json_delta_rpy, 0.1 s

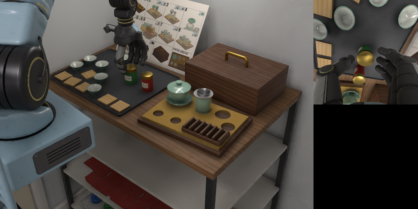R 676 375 88, 4 1 -100, 96 28 4, 63, tips 0 -44 176, 30 42 178, 0 42 178, -30 42 178. Base. Camera -198 -745 838, 56 62 -56, 73 -68 -3

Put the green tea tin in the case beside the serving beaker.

{"arm": {"position": {"x": 0.1, "y": 0.5, "z": -5.0}, "grip": 0.42}}
